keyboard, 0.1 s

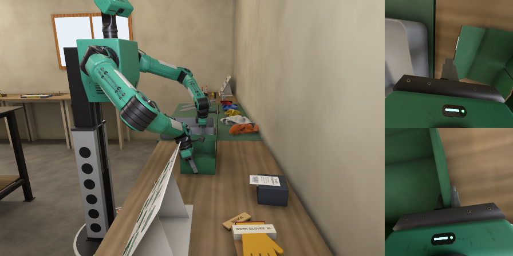R 6 545 1150, 35 94 -4, -12 0 -99, 9. L 62 486 1573, 4 96 29, -12 29 -95, 0. Base. Camera 569, -1 28 96, 100 2 0

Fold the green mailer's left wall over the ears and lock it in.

R> w1 x9 L> d2 f18 w12 k3 j1
